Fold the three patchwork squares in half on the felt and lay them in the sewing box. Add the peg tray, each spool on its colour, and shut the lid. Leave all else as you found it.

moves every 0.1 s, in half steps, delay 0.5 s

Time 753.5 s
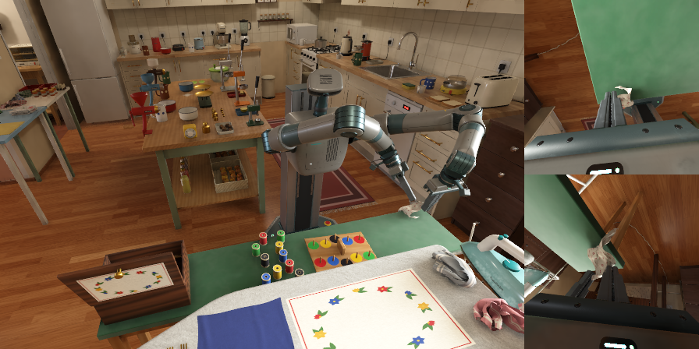C532 R663702499546576454541528587002e575602488 L667702482492597524403498474002e716623538

hold
hold
R498498501
hold
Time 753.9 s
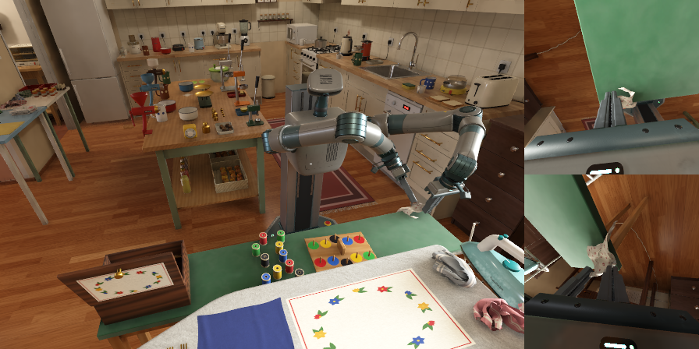C532 R664705500547576455529535589002e576608486 L669705482492597524403498474002e717625538

hold
hold
hold
hold
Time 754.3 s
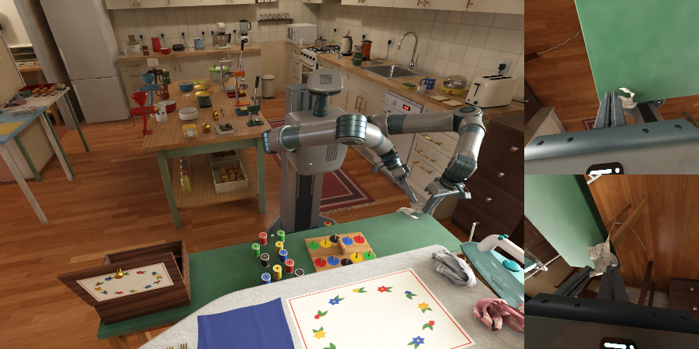C532 R665705500547576455528536589002e576609485 L669705482492597524403498474002e717625538

hold
hold
R498494501502502499500 L498494501
R498490501504506495500 L498490501
